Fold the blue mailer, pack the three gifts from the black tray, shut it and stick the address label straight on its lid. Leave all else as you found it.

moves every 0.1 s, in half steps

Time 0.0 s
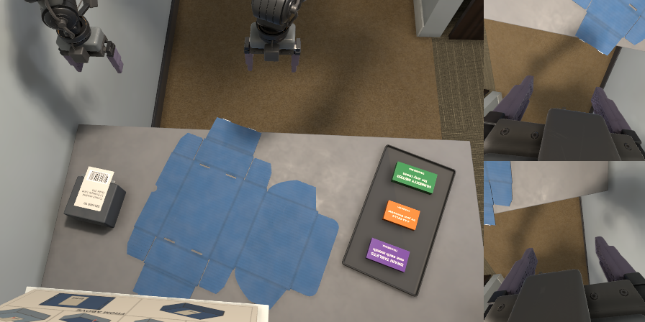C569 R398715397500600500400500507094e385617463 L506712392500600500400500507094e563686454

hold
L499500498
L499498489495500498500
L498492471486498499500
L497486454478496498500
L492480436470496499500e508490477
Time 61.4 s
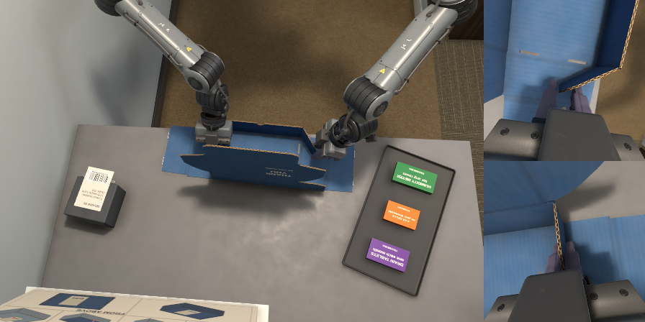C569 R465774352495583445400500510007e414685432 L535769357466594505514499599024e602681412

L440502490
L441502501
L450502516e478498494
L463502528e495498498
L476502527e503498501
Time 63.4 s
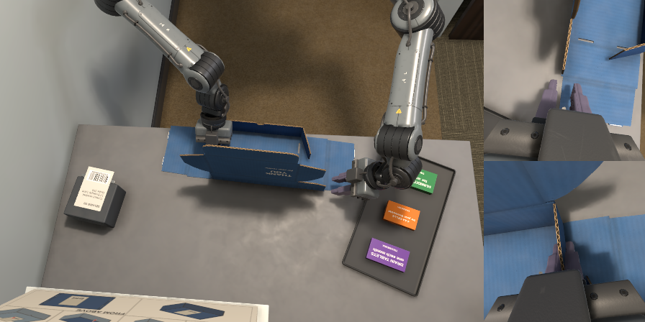C569 R465774352495583445400500510007e415685432 L548767331446584508513499599024e588690406

L490520503
L477536504
L464530509
L459510516
L471500539500500496500e544476510
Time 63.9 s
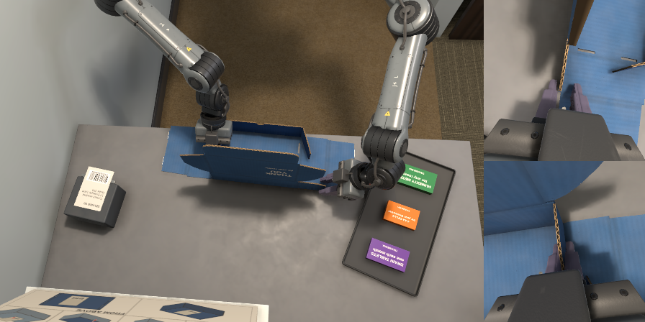C569 R465774352495583445400500510007e415685432 L541772332446584508513499599024e586693406

L490498560498500492500
L489496568497500490500
R501520506501498502500 L475496562499500489500
L457498554500500488500
L447498545500500488500
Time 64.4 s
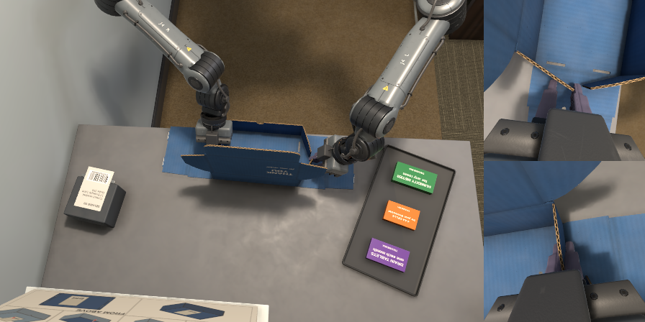C569 R465774352495583445400500509007e414685432 L534771347455589506513500599024e600687410

L445500533500502491500
L446502523500502491500
L448504508500500491500
L457504496500500491500
L472504490
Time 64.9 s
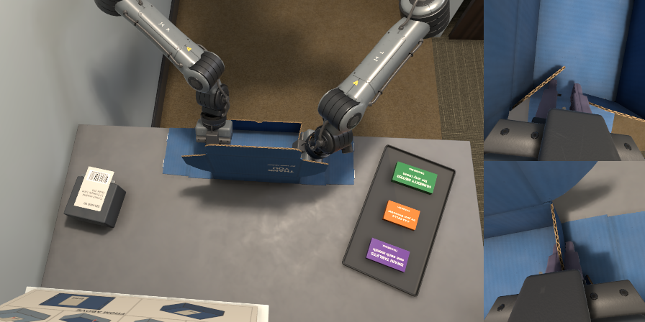C569 R465774352495583445400500508007e414685432 L519770350463593505513500599024e590685407

L489502492501500497500
L523494501501500497500
L555486508498500497500
L569482510498500497500
L569482510502494495495e544474517
